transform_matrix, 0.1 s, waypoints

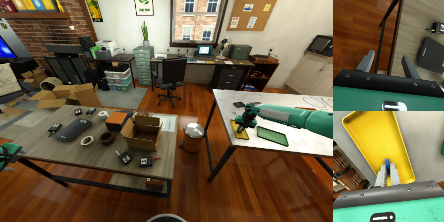R 656 -523 86, -1 1 -100, -41 -91 0, 9. L 409 762 155, 27 41 -87, 96 -12 24, 67. Base. Head 0 40. Camera 139 1 710, 76 0 -64, 0 -100 0
right matrix: 0.911 -0.413 -0.008 0.656 -0.413 -0.911 0.005 -0.523 -0.010 -0.001 -1.000 0.086; gripper: 0.009
left matrix: 0.010 0.963 0.271 0.409 0.905 -0.124 0.406 0.762 0.425 0.241 -0.873 0.155; gripper: 0.067
base: 0.000 0.000 0.000
head: -0.001 0.698

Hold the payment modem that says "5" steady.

right matrix: 0.911 -0.413 -0.005 0.656 -0.413 -0.911 0.007 -0.524 -0.008 -0.004 -1.000 0.087; gripper: 0.006
left matrix: 0.020 0.963 0.270 0.409 0.905 -0.133 0.405 0.762 0.426 0.236 -0.874 0.155
base: 0.000 0.000 0.001
head: 0.001 0.698
